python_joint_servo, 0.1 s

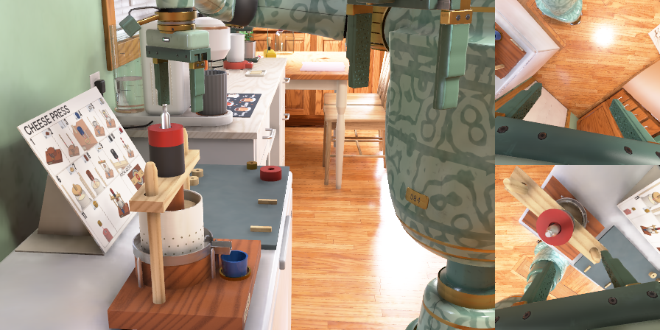R joints 102 35 -83 86 -130 128 -18, 515 -190 1162, 0 0 -100, 42 -91 0, 74. L joints 140 52 -115 92 161 -126 86, 450 325 1269, 0 0 -100, -9 100 0, 110. Torso joints 387. Base. Camera 809 797 1375, -37 -88 -31, -92 39 -1
right.servo_j([1.788, 0.606, -1.440, 1.509, -2.270, 2.228, -0.311])
right.gripper.move(0.074)
left.servo_j([2.439, 0.909, -2.003, 1.607, 2.816, -2.201, 1.510])
left.gripper.move(0.110)
torso.move(0.387)
base.move(0.000, 0.000, 0.000)

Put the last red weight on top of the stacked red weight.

right.servo_j([1.746, 0.779, -1.414, 1.708, -2.266, 2.231, -0.203])
